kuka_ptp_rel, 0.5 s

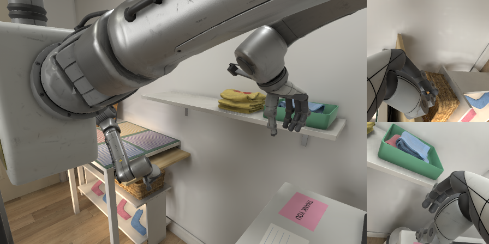R joints 114 105 -109 132 -120 62 -100, 500 -386 1131, 17 0 -98, 92 -34 16, 39, tips 14 23 134, 25 78 135, 7 78 136, -11 79 132. L joints 50 33 -110 104 10 -100 97, 487 198 700, 0 60 -80, -100 1 1, 0, tips 18 -46 130, 26 -56 136, 6 -53 134, -10 -62 132. Torso joints 768. Base. Camera -69 -563 1299, 70 66 -29, 69 -72 2

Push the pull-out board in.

R: PTP_REL {A1 0.03, A2 0.14, A3 0.01, A4 -0.03, A5 0.10, A6 -0.04, A7 -0.18}
R: GRIP(39.1)
L: PTP_REL {A1 -0.28, A2 4.16, A3 -0.96, A4 1.66, A5 -1.90, A6 2.07, A7 0.23}
L: SET_thumb({thumb_x 4.4, thumb_y -22.1, thumb_z -9.6})
L: SET_index({index_x -3.5, index_y 13.6, index_z -6.4})
L: SET_middle({middle_x -0.1, middle_y 7.0, middle_z -3.1})
L: SET_ring({ring_x 0.2, ring_y 3.5, ring_z -1.5})
